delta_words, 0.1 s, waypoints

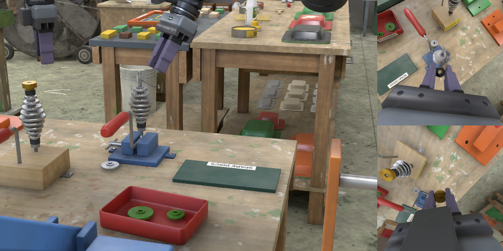R -333 281 1288, 0 100 0, -47 0 88, 27. L -71 299 1285, -44 86 -25, -50 0 87, 24. Base. Camera 513, 0 33 94, 100 0 0

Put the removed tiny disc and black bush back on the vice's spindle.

R right 1 away 1 tipaway 0 close 27 L left 20 up 10 near 10 tipright 1 close 24 B500500500
